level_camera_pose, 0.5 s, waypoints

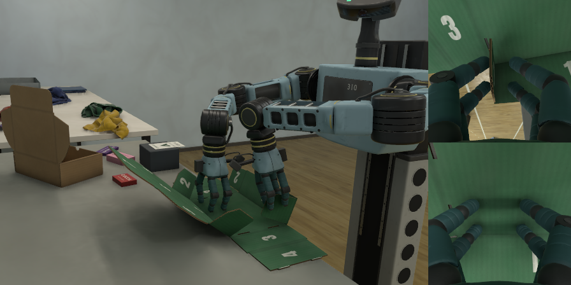R 5 413 994, -1 100 0, 43 0 -90, 47, tips 19 -32 130, 19 32 130, -19 30 131, -19 -32 131. L 158 365 901, 24 97 -1, -18 6 98, 21, tips 19 19 131, 19 -18 131, -19 -19 131, -19 19 131. Base. Camera 1210, 1 24 97, 100 -2 0
R501603499499600500543500410047t500500500i500500500m500500500r500500500 L539591475524597499482506598021t500500500i500500500m500500500r500500500 B500500500

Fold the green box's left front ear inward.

R501606499500600500544500410049t500499500i500501501m500502501r500501501 L541591472520598509458500591022t500501500
